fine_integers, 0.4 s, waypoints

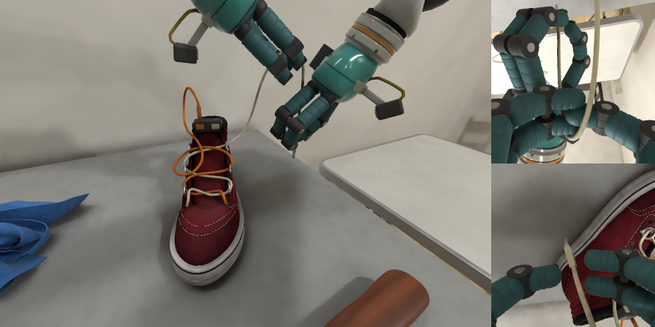R 486 -150 917, 22 46 -86, -61 75 25, 17, tips 0 -18 129, 12 17 131, -12 17 130. L 488 -142 1019, 9 -74 -66, 99 2 11, 0, tips 0 3 127, 12 1 129, -12 1 129. Base. Head -12 30. Camera 196 -19 1059, 85 -18 -50, -21 -98 0
48556,-14972,91705,-8398,25933,5459,1728,0,-1762,12949,1151,1680,13101,-1152,1672,13050,48839,-14212,101942,17163,16624,-6537,0,0,258,12663,1152,88,12878,-1151,141,12884,0,0,0,-2091,5262

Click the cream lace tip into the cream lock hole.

48530,-15058,91150,-8487,25910,5482,1701,0,-1782,12925,1152,1660,13097,-1152,1644,13035,48838,-14216,101947,17163,16623,-6538,0,0,-861,11777,1152,1111,12143,-1151,1289,12088,0,-1,-3,-2090,5264
